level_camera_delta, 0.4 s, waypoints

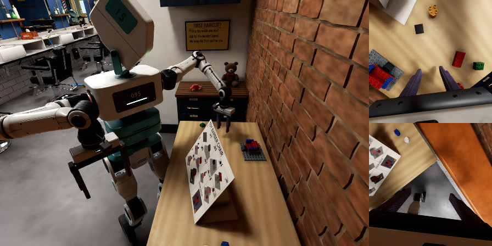R -275 501 450, 0 100 0, -79 0 -62, 128. L 223 739 1096, 0 100 0, -72 0 69, 58. Base. Camera 819, -2 53 85, 100 5 0

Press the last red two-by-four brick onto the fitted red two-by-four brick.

R500500500 L410526572500540501500 B500500500
